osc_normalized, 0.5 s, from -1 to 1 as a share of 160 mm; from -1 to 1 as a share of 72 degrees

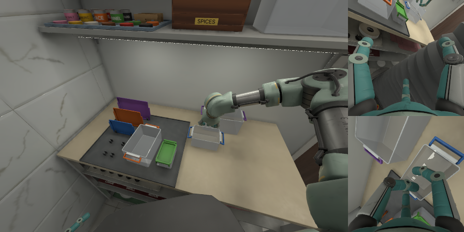R 574 -288 139, 45 -20 -87, -80 34 -50, 31, tips 0 21 120, 21 12 147, -22 13 147. L 182 218 112, 52 -79 -32, -9 -43 90, 142, tips 0 82 147, 71 -41 147, -71 -41 147. Base. Camera 106 -14 639, 73 -12 -67, -17 -99 0

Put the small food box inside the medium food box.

[-0.187, 0.536, -0.066, 0.060, 0.130, -0.008, 0.57, 0.000, 0.000, 0.000, 0.000, 0.000, 0.000, 0.000, 0.000, 0.000, 0.000, -0.002, 0.000, 0.000, 0.000, 0.000, -1.00, 0.000, 0.000, 0.000, 0.000, 0.000, 0.000, 0.000, 0.000, 0.000, 0.000, 0.000, 0.000]
